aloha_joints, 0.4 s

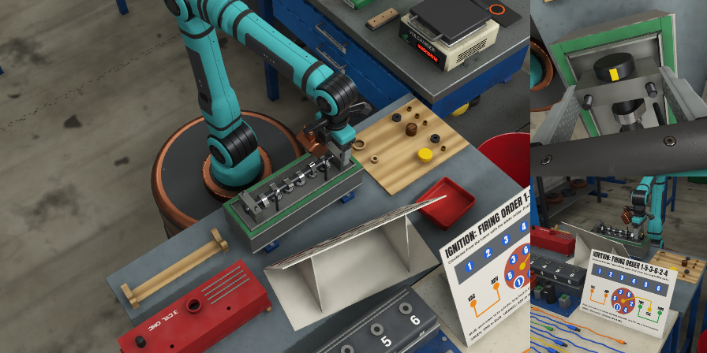R joints -7 -13 109 0 84 100, 520 56 143, 0 0 -100, 100 -5 0, 79. Camera 1324 -681 1553, -49 31 -81, 61 79 -7
[-0.121, -0.227, 1.900, 0.003, 1.466, 1.745, 0.72]

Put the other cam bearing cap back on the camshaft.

[-0.121, -0.226, 1.900, 0.002, 1.467, 1.745, 0.85]
